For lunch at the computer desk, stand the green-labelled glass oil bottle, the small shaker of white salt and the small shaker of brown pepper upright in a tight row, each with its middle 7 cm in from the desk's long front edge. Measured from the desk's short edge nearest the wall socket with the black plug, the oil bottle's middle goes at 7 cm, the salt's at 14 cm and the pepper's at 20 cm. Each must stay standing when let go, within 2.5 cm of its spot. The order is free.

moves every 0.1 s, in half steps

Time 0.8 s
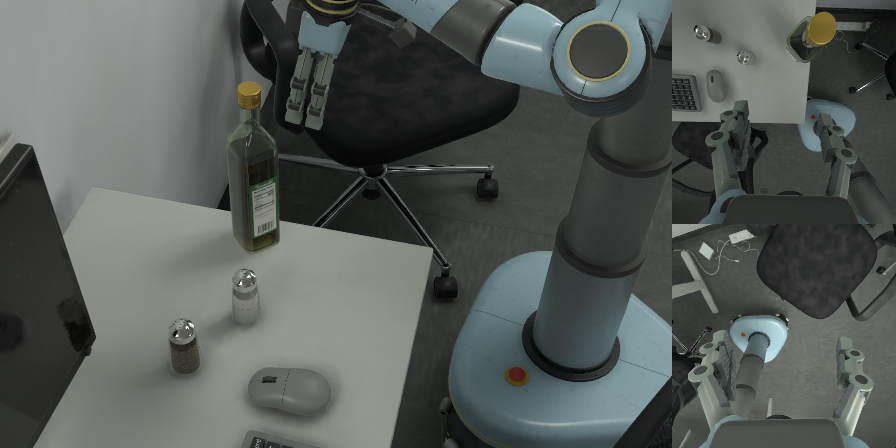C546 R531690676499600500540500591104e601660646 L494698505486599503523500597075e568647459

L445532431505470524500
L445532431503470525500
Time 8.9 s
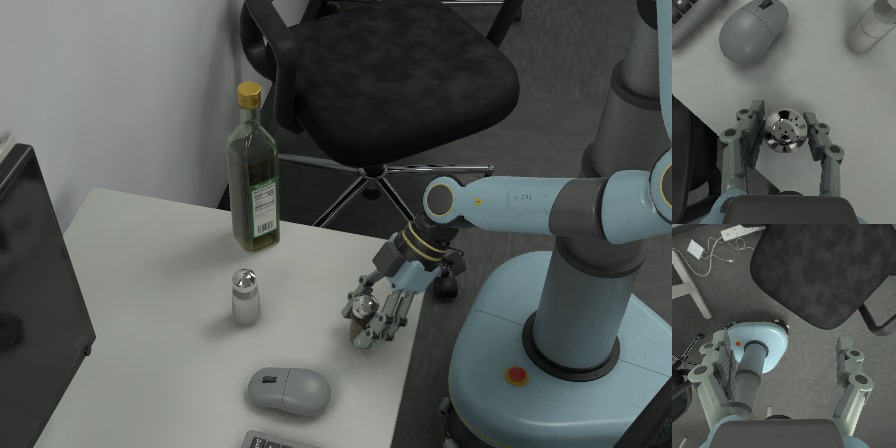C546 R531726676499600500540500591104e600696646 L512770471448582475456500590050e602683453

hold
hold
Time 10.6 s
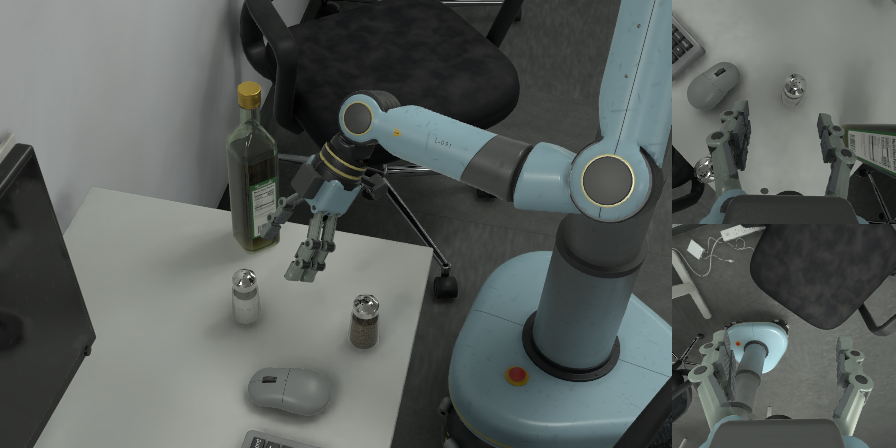C546 R531726676499600500540500591104e600696646 L484750486451582471449500586075e582692464

L459516517501498502500
L481510507
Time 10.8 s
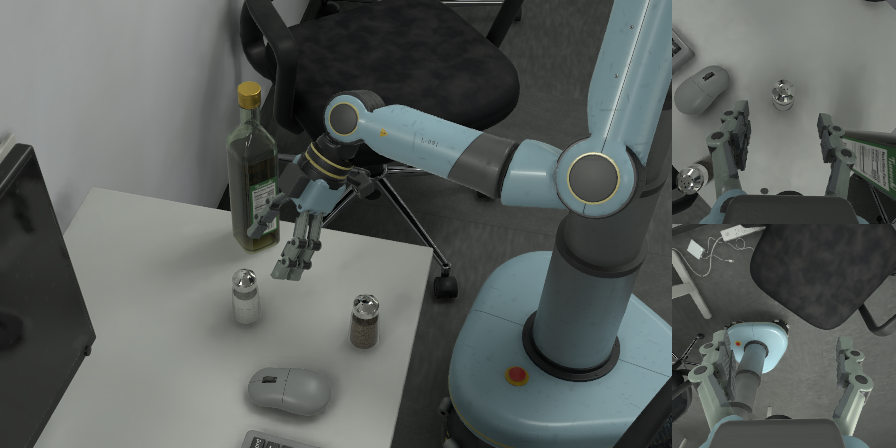C546 R531726677499600500540500591104e600696646 L480752488451582470448500586075e579695470

hold
hold
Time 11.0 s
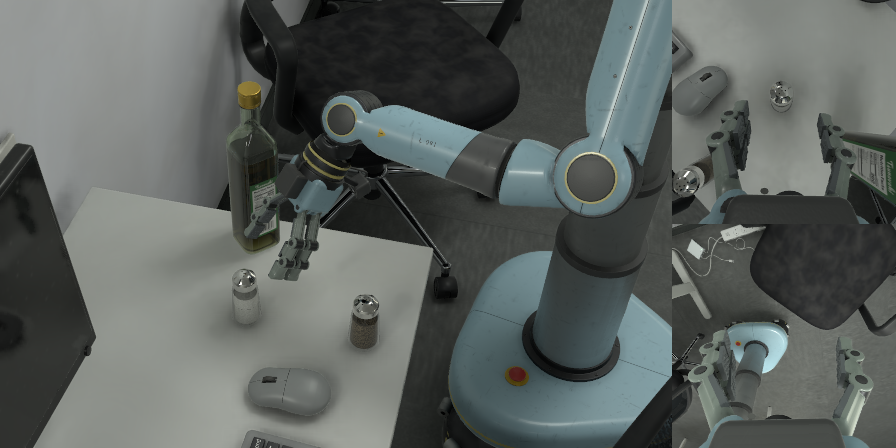C546 R531726676499600500540500591104e600696646 L480752488451582470448500586075e579696471

hold
hold
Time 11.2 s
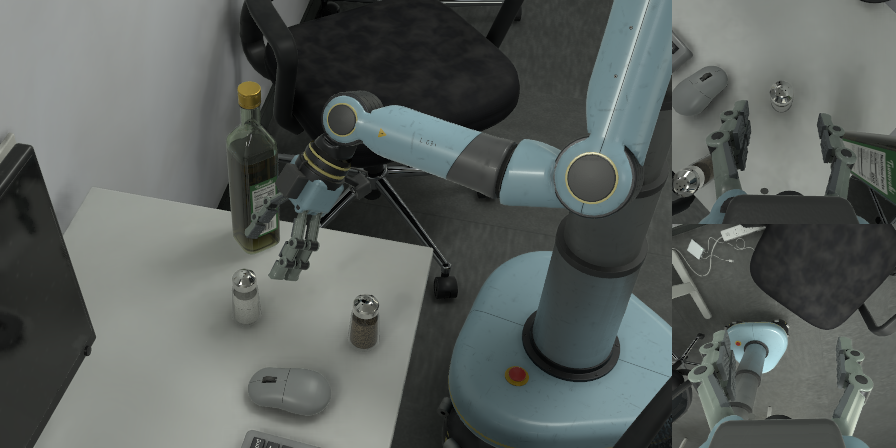C546 R531726676499600500540500591104e600696646 L480752488451582471448500586075e579696471

L493512494
L485526487
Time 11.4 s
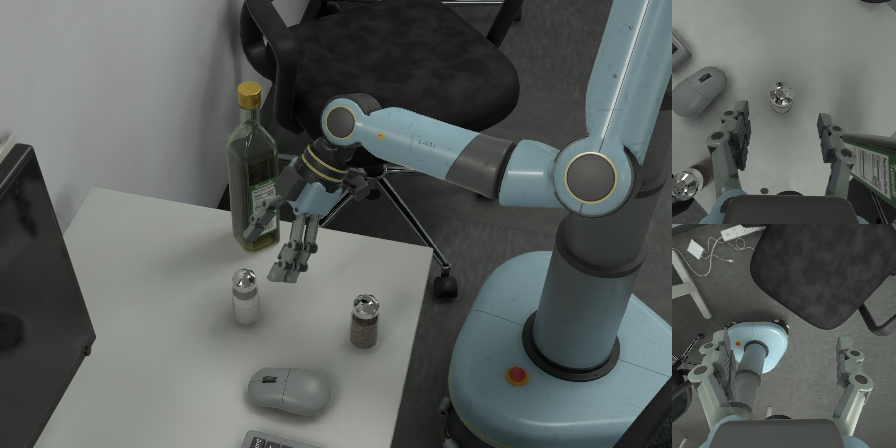C546 R531726677499600500540500591104e600696646 L479753487451582470448500586075e579696471

L474544481
L465556477
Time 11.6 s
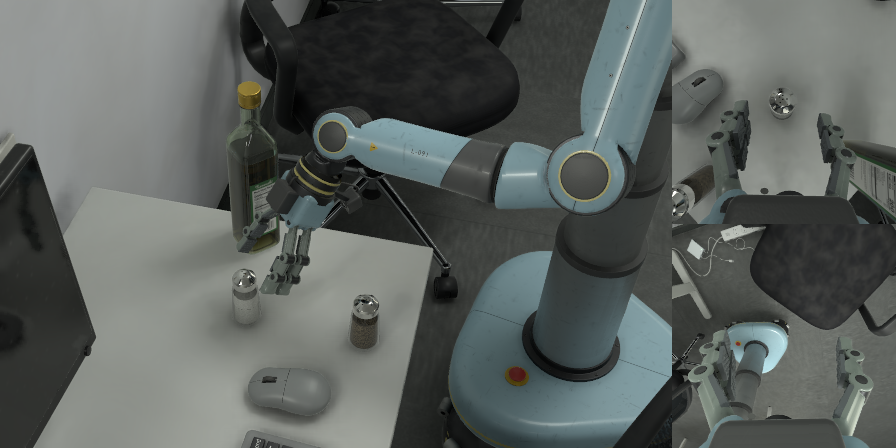C546 R531725676499600500540500591104e600696646 L476758485451582470448500586075e577697473

L466558479
L472550482500500500484
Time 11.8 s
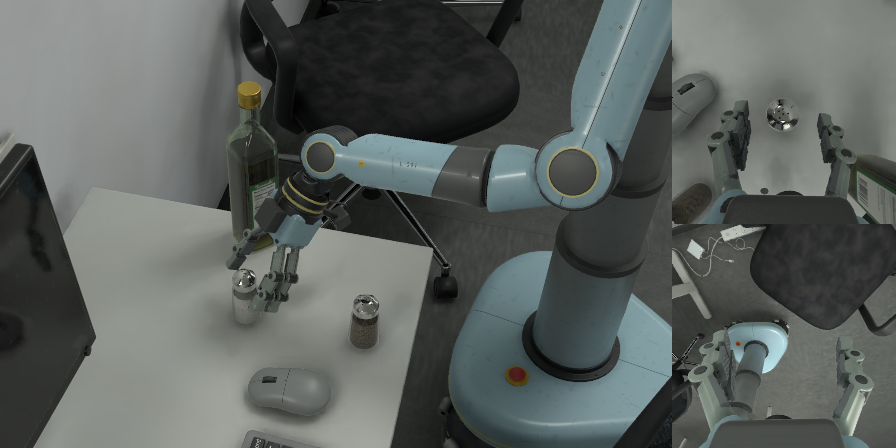C546 R531726676499600500540500591104e600696646 L472764483451582470448500586075e575698476

L479534488
L485522492498500501461
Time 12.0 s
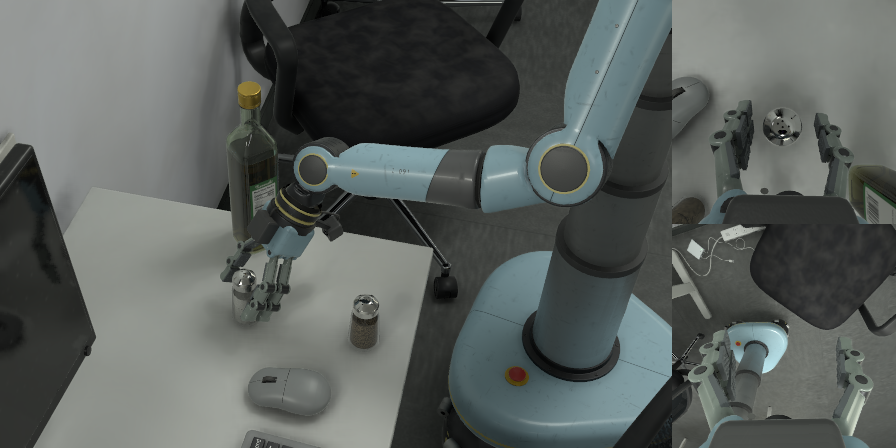C546 R531726676499600500540500591104e600696646 L470768481451582470448500586063e572698479

L491512495
L496506497
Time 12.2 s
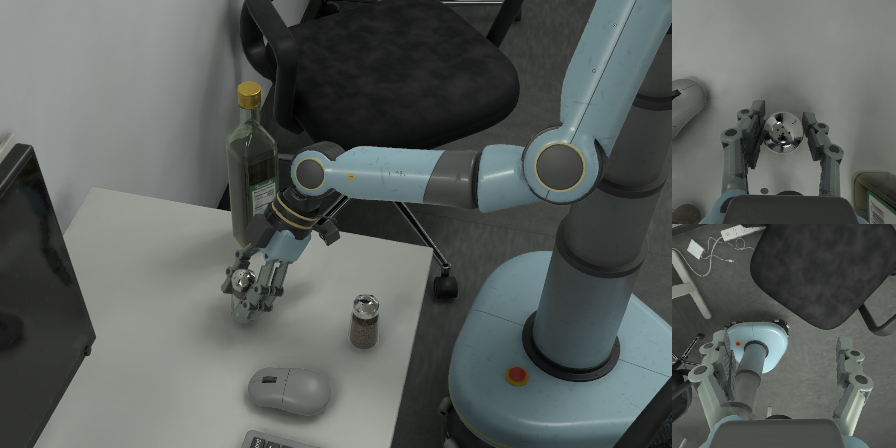C546 R531726676499600500540500591104e600696646 L469769481451582470448500586039e571699480

hold
L502498499
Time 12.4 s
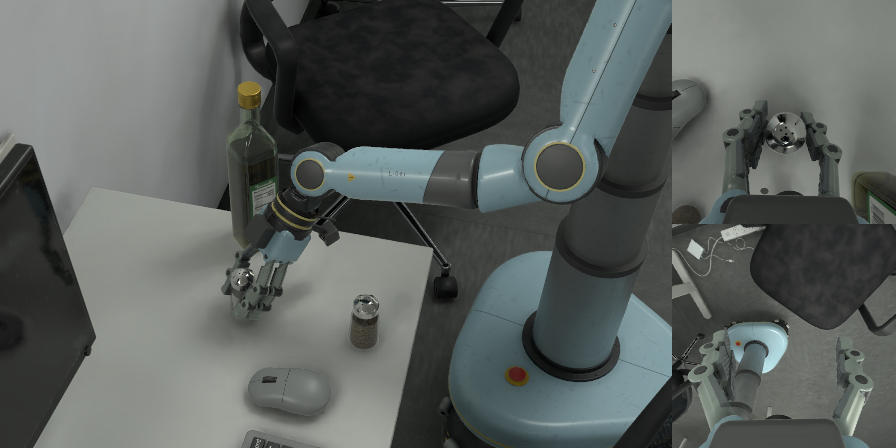C546 R531726677499600500540500591104e600696646 L469769481451582470448500586039e571699480

L505488502
L511474506500496500500
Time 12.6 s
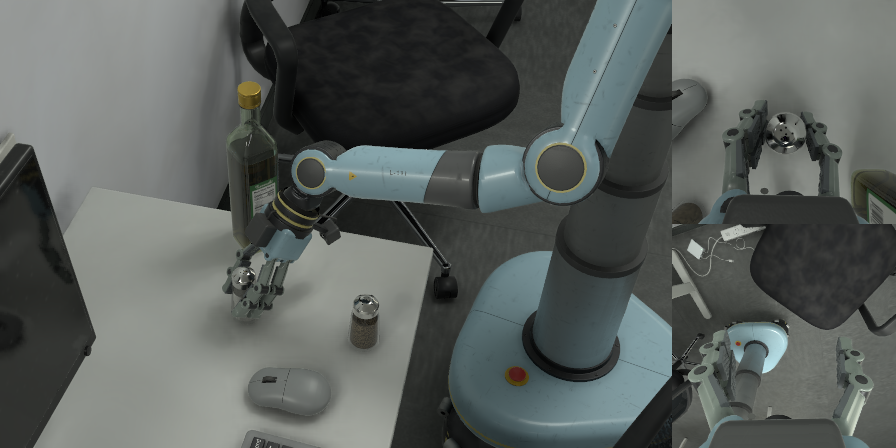C546 R531726676499600500540500591104e600696646 L470768481451582470448500585039e572699480

L534468515500484500500
L558472526500474500500
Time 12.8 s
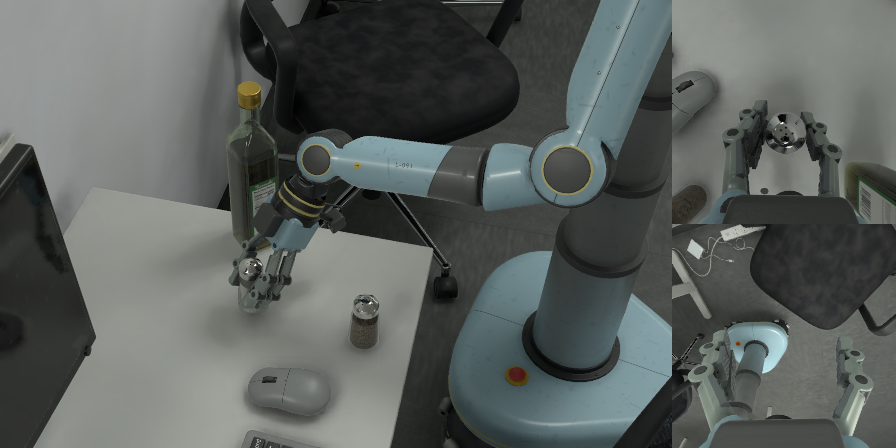C546 R531726676499600500540500591104e600696646 L474764483453582467442500582039e573699479

L579486531500466500500
L588496532500462500500
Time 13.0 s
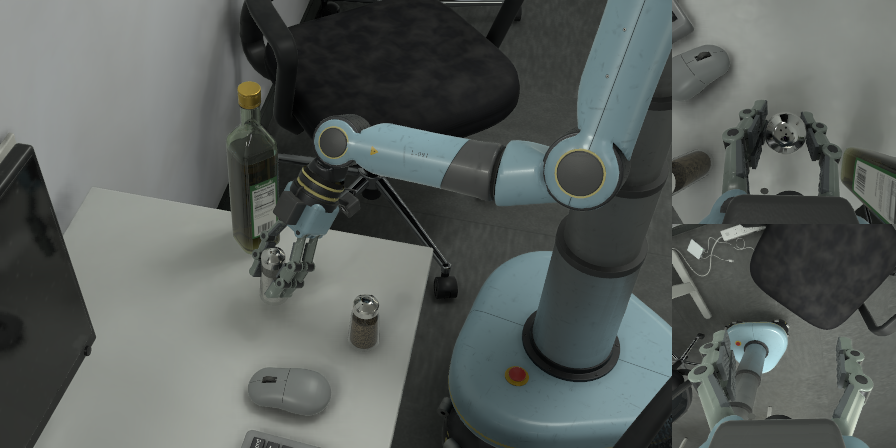C546 R531726677499600500540500591104e600696646 L482763486457582461433500574039e578700480

L592504527500460500500
L594506522500460500500
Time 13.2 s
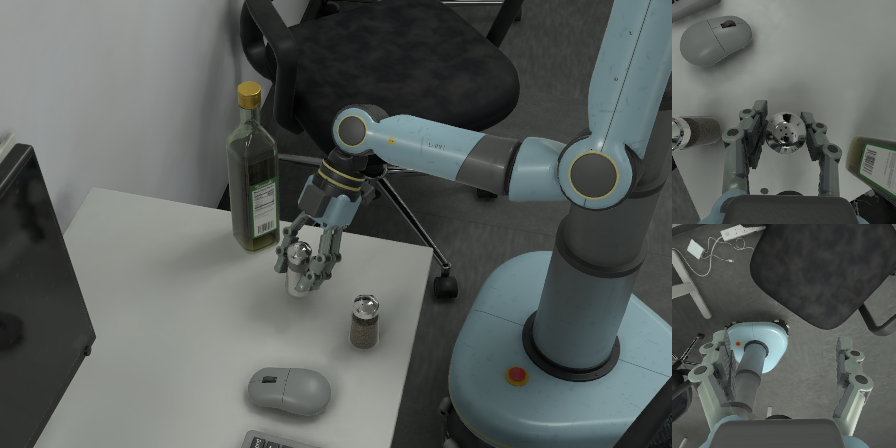C546 R531726676499600500540500591104e600696646 L492764489462582456424500565039e583703483

L595502513500460500500
L595500504500462500500
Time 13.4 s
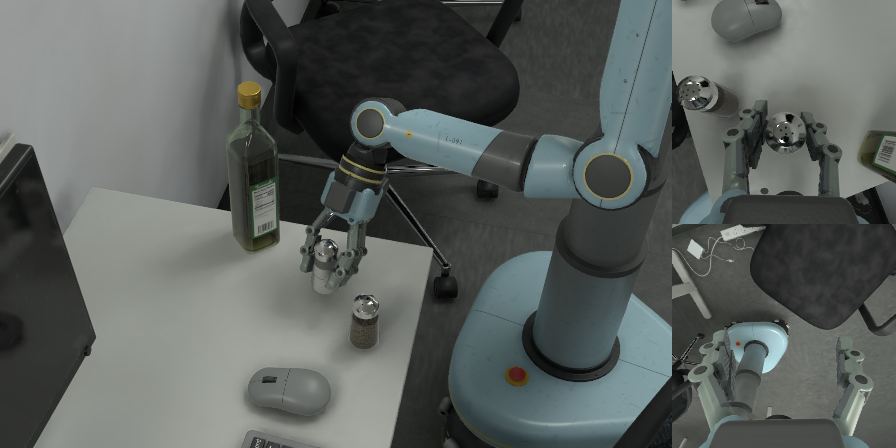C546 R531726677499600500540500591104e600696646 L499764490467582453417499556039e589704485

L591496491499462498500
L582494481499464498500
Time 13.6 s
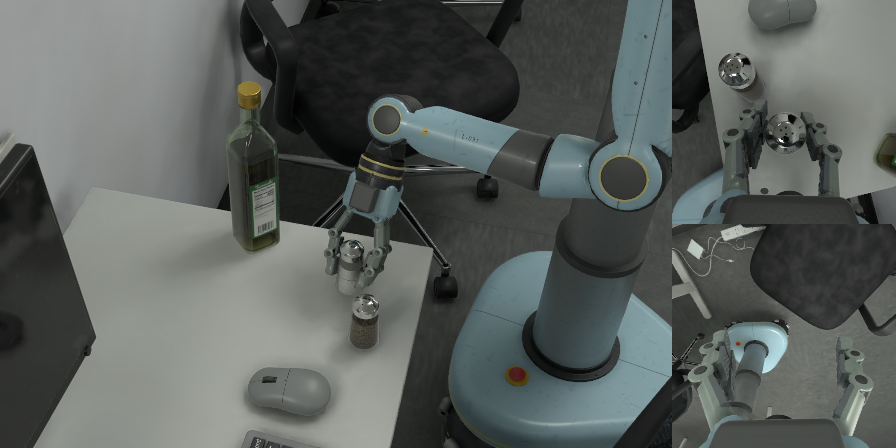C546 R531726676499600500540500591104e600696646 L510763489475582448409499542039e594705485

L560498478499472498500
L537506480500484500500
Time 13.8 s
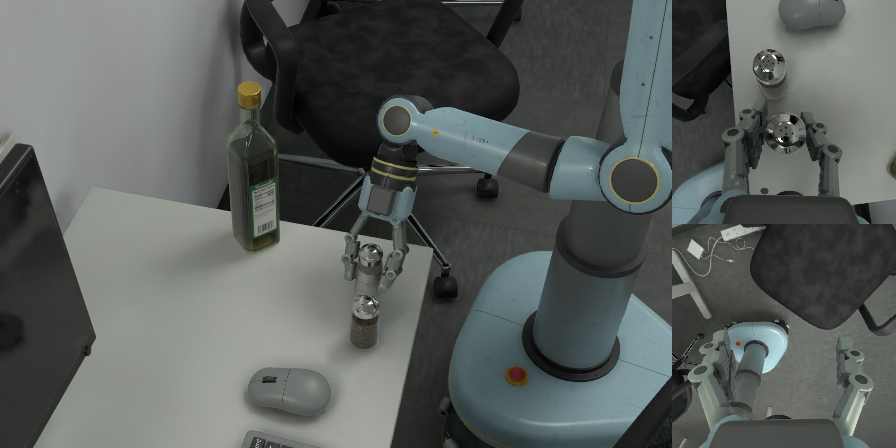C546 R531726676499600500540500591104e600696646 L516763487480582446406500534039e597704483

L516506488500492500500
hold
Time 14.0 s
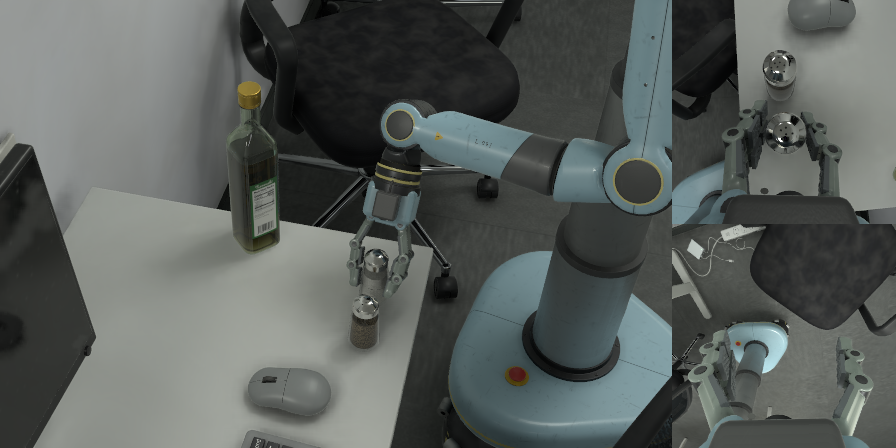C546 R531726676499600500540500591104e600696646 L517764486481582446405500533039e597703482

hold
hold
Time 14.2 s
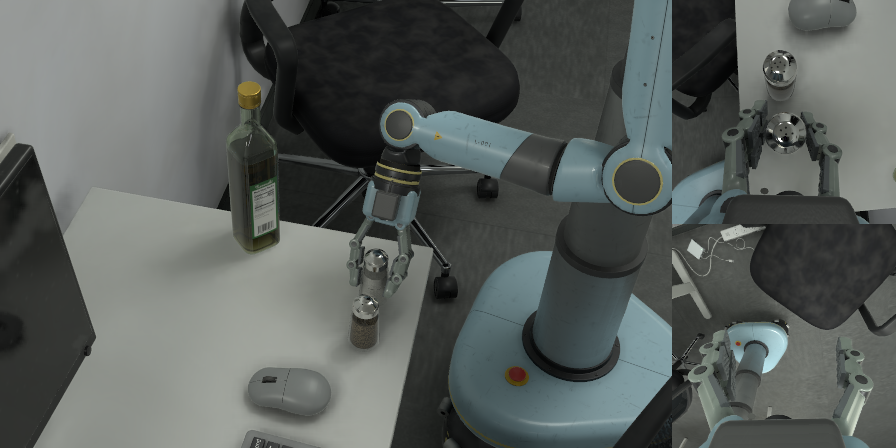C546 R531726677499600500540500591104e600696646 L517764486481582446405500532039e597703482

L502506499
L502514499
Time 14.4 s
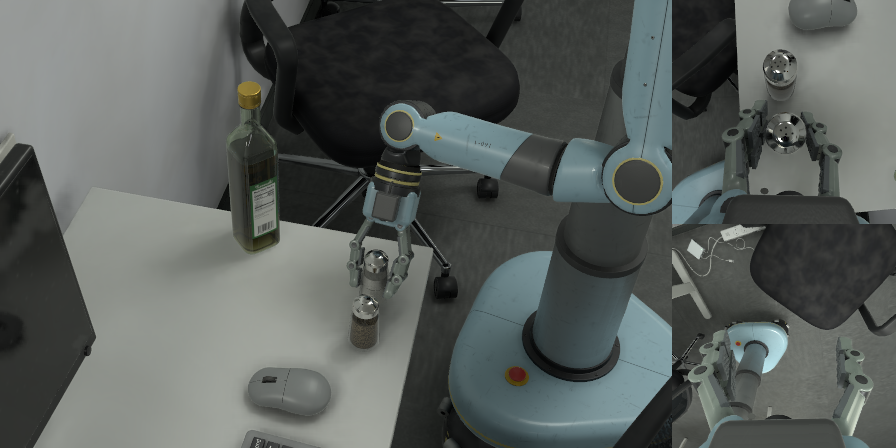C546 R531726676499600500540500591104e600696646 L517765486481582446405500532039e597703482

L501520502
L501522502
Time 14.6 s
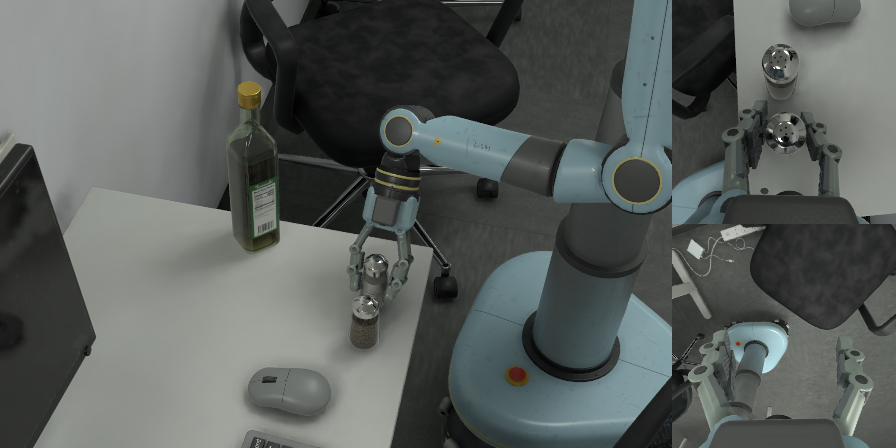C546 R531726676499600500540500591104e600696646 L517767486481582446405500532039e597704483

L500518500
L500512500500500500520
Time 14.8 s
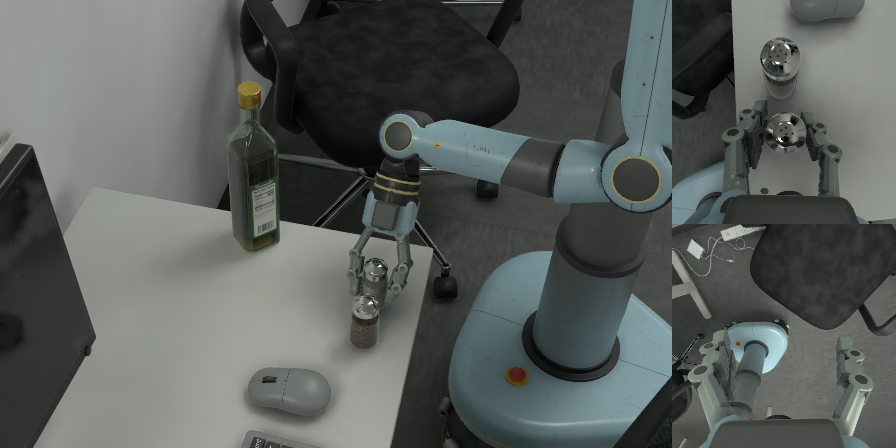C546 R531726677499600500540500591104e600696646 L517769486481582445405500532039e598704484

L500504500
hold
